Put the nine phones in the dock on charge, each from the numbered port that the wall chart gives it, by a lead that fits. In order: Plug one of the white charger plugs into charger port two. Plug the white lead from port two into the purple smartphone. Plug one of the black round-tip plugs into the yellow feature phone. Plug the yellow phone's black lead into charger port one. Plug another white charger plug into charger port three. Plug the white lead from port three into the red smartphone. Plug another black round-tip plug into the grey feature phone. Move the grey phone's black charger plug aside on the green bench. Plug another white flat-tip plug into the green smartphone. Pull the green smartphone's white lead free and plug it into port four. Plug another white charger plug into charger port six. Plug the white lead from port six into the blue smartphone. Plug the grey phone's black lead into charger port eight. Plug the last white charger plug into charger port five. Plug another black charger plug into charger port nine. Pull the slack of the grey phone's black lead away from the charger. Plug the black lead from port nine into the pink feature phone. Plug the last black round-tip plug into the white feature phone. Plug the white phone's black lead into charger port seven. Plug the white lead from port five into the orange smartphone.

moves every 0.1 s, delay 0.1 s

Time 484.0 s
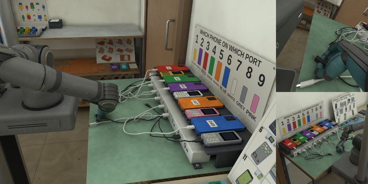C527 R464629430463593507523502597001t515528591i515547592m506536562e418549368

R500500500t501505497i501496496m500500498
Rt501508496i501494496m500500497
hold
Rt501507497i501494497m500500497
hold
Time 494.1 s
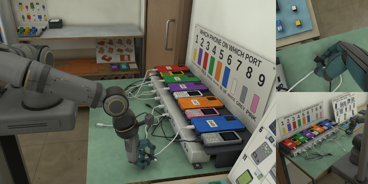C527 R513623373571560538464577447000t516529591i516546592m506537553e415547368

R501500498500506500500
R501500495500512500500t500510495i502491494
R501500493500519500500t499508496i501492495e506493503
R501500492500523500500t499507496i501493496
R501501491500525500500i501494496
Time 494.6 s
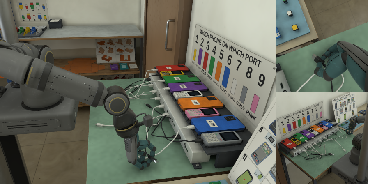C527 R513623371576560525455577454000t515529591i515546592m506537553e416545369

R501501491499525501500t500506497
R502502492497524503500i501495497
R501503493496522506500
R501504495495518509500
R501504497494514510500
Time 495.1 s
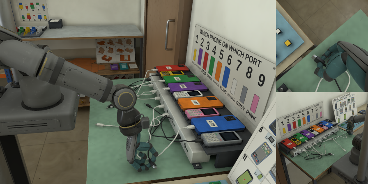C527 R514624367577564497439573469000t515529590i516546592m506537553e424541372

R501503498496509508500
Rt500505497
hold
hold
hold
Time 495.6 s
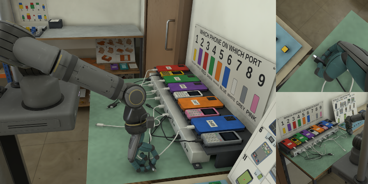C527 R514625366572569489431567472000t514529590i516546592m506537553e429540373

hold
hold
Rt500503499i500498499
R500499500t500501500i500499500
Rt500499500i500501500
Rt500498500i500502500
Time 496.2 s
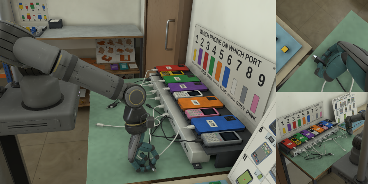C527 R513625366572569489431567472001t514528591i515546592m506537553e429540373

Rt500497500i500502500
Rt500497500i499503500
Rt500492500i499510499m500499503
Ri499511499m500500505
Rt500496500m500500506
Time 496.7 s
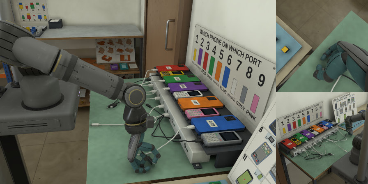C527 R514625366572569489431567471013t514521590i515555591m506537556e429540373

Rm500500505
Ri499504501m500500504
R498500499i499504501
R496499499499500502500m499500502
R495499498498500506500i499504501
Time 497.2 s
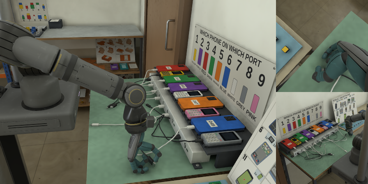C527 R513625366571569489431567471015t514520591i514558591m505537562e428540374

R495498498496500511500i499504501m500500501
R496498498494500516500
R498496500492500518500i500501500
R499495502493500517500i500498500
R501494504493500517500
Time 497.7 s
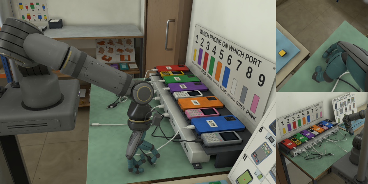C527 R511624365557581483420549466017t514520590i514561592m505537562e436539377

R501493505493500518500
R502492506492500519500e529507512
R502491508492500520500
R502491509491500520500
R502491511491500520500
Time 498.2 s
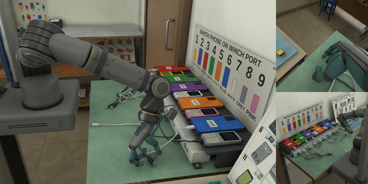C527 R511621367534590474410523462016t514520591i514559592m505537562e447541382

R502492512492500518500
R502493512493500516500
R501495509495500512500
hold
hold
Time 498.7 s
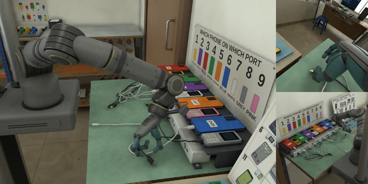C527 R510619371515593466408501461016t514520591i514559592m505537562e456544388

hold
hold
R501502502500496500500t500502500i500497500
R502505503499492501500t501504500i501494500
R503507505499487501500
R503509506499485502500t500503500i500495500
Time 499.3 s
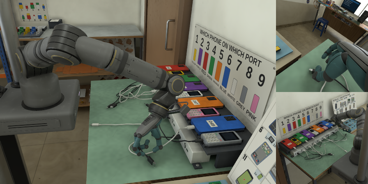C527 R511620372516593466410499457012t514522591i514555592m505537562e457544388

R503509506499485501500t500502500i500497500
R502509506499487501500t500502500
R501508504500491501500t500503500
R501508502t500500499i501498499
R500509501t500503498i501494497m500500498
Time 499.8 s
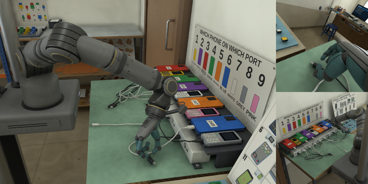C527 R512623374520593468419497441006t515526591i515552592m505537562e456544388

R501509501t500499500i500499500m499500500
R503507502t500504499i500497499m500500499
R505503503t500500501i499503501m500500501
R507501505
R507500506t500499501
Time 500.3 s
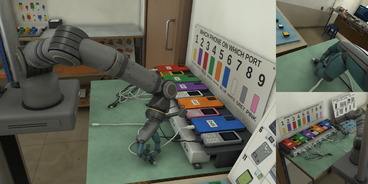C527 R513626374520593468420497441003t515528590i515550591m505537562e458546389

R507501505
R506502504
R504503503
R503503502e502506499
R501503500
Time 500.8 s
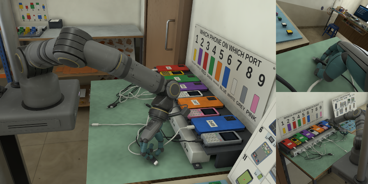C527 R515627376520593468420497441004t515527591i515551591m505537562e460547390

R499503499
hold
hold
hold
hold
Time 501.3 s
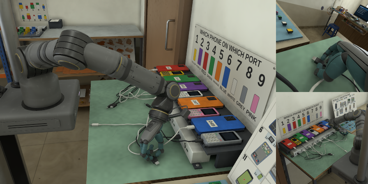C527 R515628376520593468420497441004t515527591i515551591m505537562e460548390

hold
hold
hold
hold
Ri500501501
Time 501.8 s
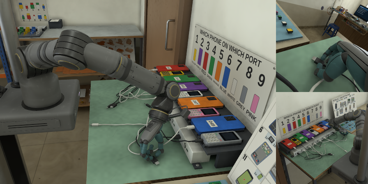C527 R515628376520593468420497441004t515527591i515551591m505537562e460548390

hold
hold
R499500500500501499500t500498500i499504500
R498500500501503499500t500493500i499509500
R498500499501504498500i499510500
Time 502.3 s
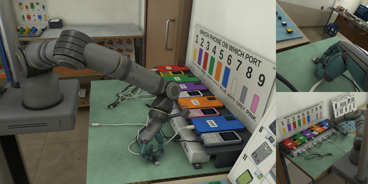C527 R515628376520593468419498441009t515525591i515555591m505537562e460548389

R498500499501505498500i499508500
R498500499i500501500
R499501500i500497500
hold
hold
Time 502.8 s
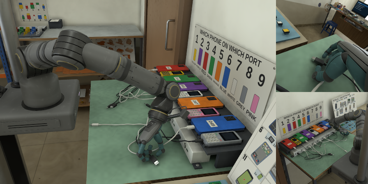C527 R514628376520593468416500445015t515520591i514559592m505537562e459548389

hold
hold
hold
hold
hold
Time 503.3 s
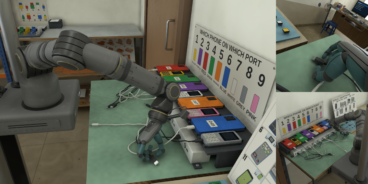C527 R514628376520593468416500445015t515520591i514558592m505537562e459548389

hold
hold
hold
hold
hold
